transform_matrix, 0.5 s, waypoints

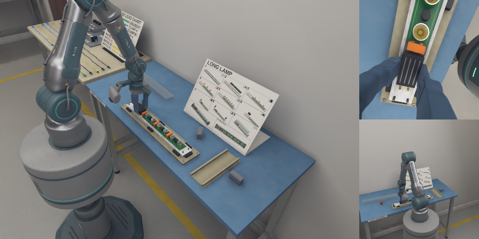R 386 23 45, -8 1 -100, -100 5 8, 35. Base. Camera -176 -889 853, 53 56 -64, 73 -68 1
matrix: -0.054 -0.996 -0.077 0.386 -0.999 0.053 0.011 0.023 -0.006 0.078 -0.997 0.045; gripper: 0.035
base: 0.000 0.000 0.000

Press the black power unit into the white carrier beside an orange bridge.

matrix: -0.054 -0.995 -0.078 0.386 -0.999 0.053 0.011 0.023 -0.006 0.079 -0.997 0.044; gripper: 0.046
